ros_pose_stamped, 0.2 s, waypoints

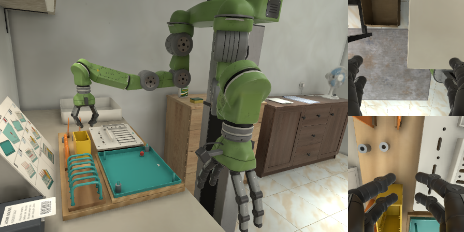R 540 -220 902, -2 1 -100, -100 -9 1, 29, tips 18 -22 146, 18 22 147, -18 22 147, -18 -22 147. L 339 560 963, 0 0 -100, 0 -100 0, 126, tips 18 74 147, 18 -74 147, -18 -74 147, -18 74 147. Base. Camera 653 882 1274, -45 -85 -28, -89 45 7
right_pose: {position: {x: 0.5396, y: -0.2198, z: 0.9024}, orientation: {x: 0.737, y: -0.676, z: -0.007, w: 0.003}}
right_gripper: {position: 0.0286}
right_thumb: {thumb_x: 0.0184, thumb_y: -0.0223, thumb_z: 0.1462}
right_index: {index_x: 0.0184, index_y: 0.0224, index_z: 0.1471}
right_middle: {middle_x: -0.0184, middle_y: 0.0218, middle_z: 0.1465}
right_ring: {ring_x: -0.0184, ring_y: -0.0216, ring_z: 0.1469}
left_pose: {position: {x: 0.3394, y: 0.5603, z: 0.9632}, orientation: {x: 1.000, y: 0.000, z: 0.000, w: 0.000}}
left_gripper: {position: 0.1261}
left_thumb: {thumb_x: 0.0184, thumb_y: 0.0740, thumb_z: 0.1466}
left_index: {index_x: 0.0184, index_y: -0.0741, index_z: 0.1465}
left_middle: {middle_x: -0.0184, middle_y: -0.0741, middle_z: 0.1465}
left_ring: {ring_x: -0.0184, ring_y: 0.0741, ring_z: 0.1465}
base: {forward: 0.0000, left: 0.0000, turn_left: 0.000}

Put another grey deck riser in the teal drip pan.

right_pose: {position: {x: 0.5780, y: -0.2515, z: 0.8827}, orientation: {x: 0.782, y: -0.623, z: 0.001, w: -0.001}}
right_gripper: {position: 0.0292}
right_thumb: {thumb_x: 0.0184, thumb_y: -0.0226, thumb_z: 0.1462}
right_index: {index_x: 0.0184, index_y: 0.0226, index_z: 0.1471}
right_middle: {middle_x: -0.0184, middle_y: 0.0214, middle_z: 0.1466}
right_ring: {ring_x: -0.0184, ring_y: -0.0215, ring_z: 0.1469}
left_pose: {position: {x: 0.3394, y: 0.5602, z: 0.9632}, orientation: {x: 1.000, y: 0.000, z: 0.000, w: 0.000}}
